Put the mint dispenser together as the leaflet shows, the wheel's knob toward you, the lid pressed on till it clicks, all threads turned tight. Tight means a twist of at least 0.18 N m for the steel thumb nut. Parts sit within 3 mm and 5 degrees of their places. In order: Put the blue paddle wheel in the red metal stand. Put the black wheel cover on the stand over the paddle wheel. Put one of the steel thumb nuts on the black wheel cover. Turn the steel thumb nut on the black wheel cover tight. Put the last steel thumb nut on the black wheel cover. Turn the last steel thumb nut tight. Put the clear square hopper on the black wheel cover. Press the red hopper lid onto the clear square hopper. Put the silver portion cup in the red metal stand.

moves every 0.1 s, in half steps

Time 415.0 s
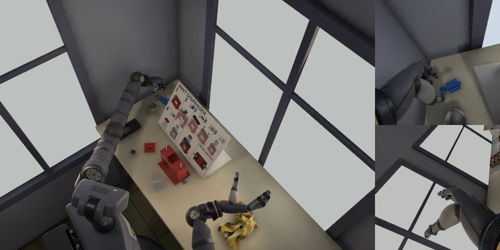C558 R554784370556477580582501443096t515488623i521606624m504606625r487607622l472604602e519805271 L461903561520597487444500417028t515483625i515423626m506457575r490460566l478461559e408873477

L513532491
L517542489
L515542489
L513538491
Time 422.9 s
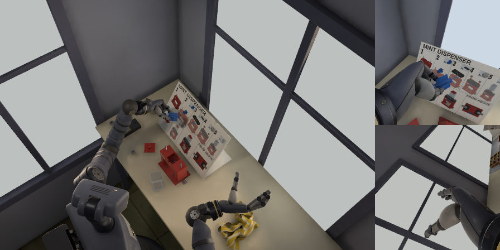C558 R554784370556477580582501443096t515488623i521606624m504606625r487607622l472604602e519805271 L477861493566570472468493405003t516466624i516442625m506455563r490457556l478458551e401896465

B488500518
R496498500 B476499536
R488494499 L488496499 B466498551
B460498559
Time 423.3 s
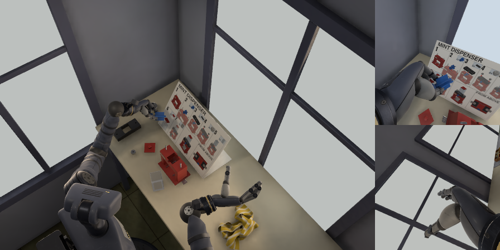C558 R547785377549477584586501450096t515488623i521606624m504606625r487607622l472604602e518805277 L460862494567570477475492403003t516466624i516442625m506455563r490457556l478458551e381896458

R492496499 B459498559
B463498554
B471499543
B482499525
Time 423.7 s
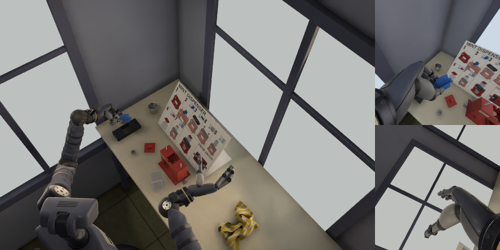C558 R523784390534477591594500465096t515488623i521606624m504606625r487607622l472604602e515805286 L418861489571570490492493401003t516466624i516442625m506455563r490457556l478458551e349896442

R506504501
R508504501 L508502503
hold
hold
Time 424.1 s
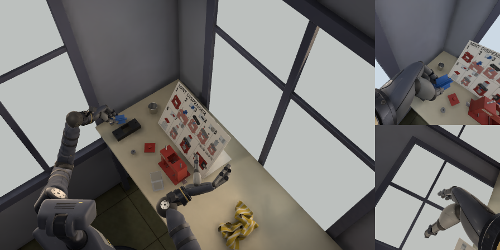C558 R521785391532477592595501467096t515488623i521606624m504606625r487607622l472604602e514805286 L413861488571570491495493400003t516466624i516442625m506455563r490457556l478458551e347896441

hold
hold
L500500500
hold
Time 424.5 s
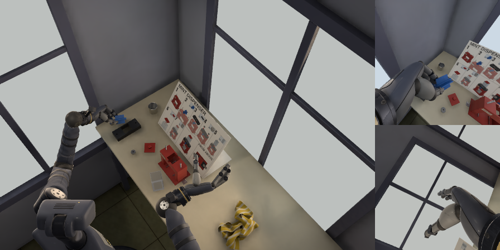C558 R520784391532477592595501468096t515488623i521606624m504606625r487607622l472604602e514805286 L412861488571570491495493400003t516466624i516442625m506455563r490457556l478458551e347896441

hold
hold
L515502489500498502500
L538504475500494504500e500492506
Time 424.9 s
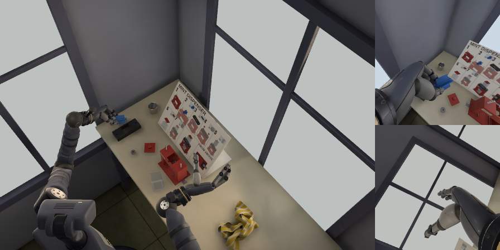C558 R520784391532477592595501468096t515488623i521606624m504606625r487607622l472604602e514805286 L414861487571570492496493400003t516466624i516442625m506455563r490457556l478458551e347896441

L561508463500490504500e503486510
L574510454500486506500
L582510447502486506500t501491498i501508498
L586512445502486506500t501489497i502510497
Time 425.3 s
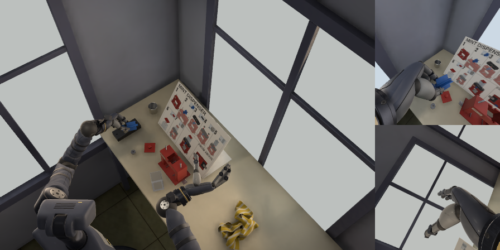C558 R520784391532477592595501468096t515488623i521606624m504606625r487607622l472604602e514805286 L429864478568573499505494400003t516466624i516442625m506455563r490457556l478458551e353894443

L588512445500486506500t501487496i502511496
L588512445500484506500t502486495i502513495l501500500
L586512445500484506500t502484495i502514495
L586514445502486506500t502486496i502513496e578478502
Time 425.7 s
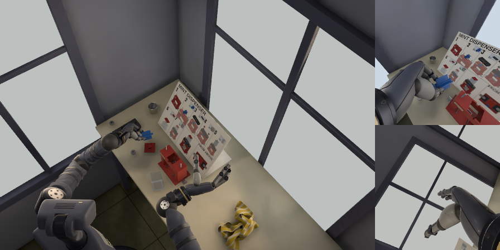C558 R520784391532477592595501468096t515488623i521606624m504606625r487607622l472604602e514805286 L446866468565576506516495401002t515466624i516443625m506455563r490457556l478458551e372892444

L588516445502486506500t502488496i502511496l500500499e548440528
L586518445502486504500t502490497i502510497e534402545
L580526449500484504500t502488496i502511496e543394537
L576532452500484504500t502486496i502513496e558408517
